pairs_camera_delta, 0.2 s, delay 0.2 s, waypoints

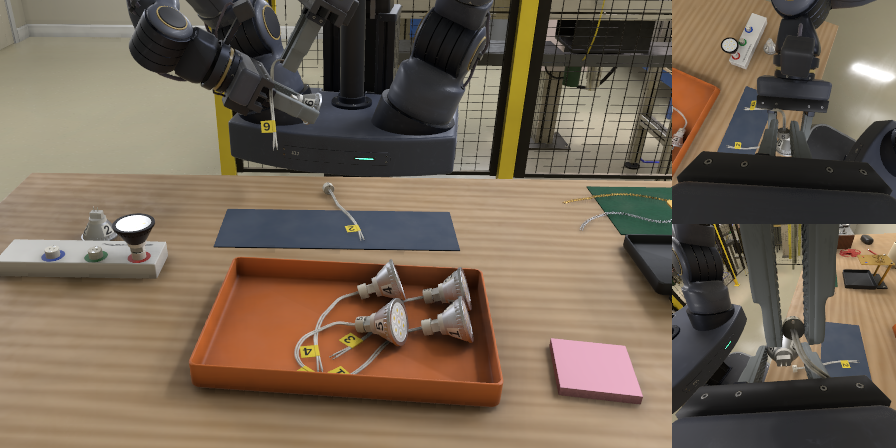R -46 -171 963, 84 34 43, 25 46 -85, 48. L -63 -230 912, -49 82 31, -24 -46 85, 16. Camera 450, 0 -88 -48

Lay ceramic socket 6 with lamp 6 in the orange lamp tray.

R: position x=+8 y=-12 z=-10 rotation rx=-0.1 ry=+0.0 rz=-0.1 grip=-9 | L: position x=-13 y=+18 z=+13 rotation rx=+0.5 ry=-0.6 rz=-0.7 grip=-16
